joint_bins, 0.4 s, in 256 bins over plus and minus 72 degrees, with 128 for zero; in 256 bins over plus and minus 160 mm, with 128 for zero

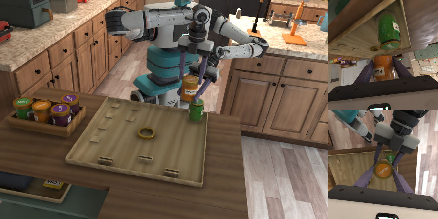R joints 120 46 -98 107 114 -97 120, 409 -200 1114, 0 0 -100, 86 51 0, 71. L joints 77 16 -87 112 43 -40 40, 411 -206 1038, 29 -83 -47, 95 33 0, 67. Torso joints 388. Base. Camera 1176 -938 1636, -66 52 -54, 58 81 8

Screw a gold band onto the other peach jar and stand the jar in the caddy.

128 128 128 128 128 128 128 121 128 128 128 128 128 128 128 190 128 128 128 128
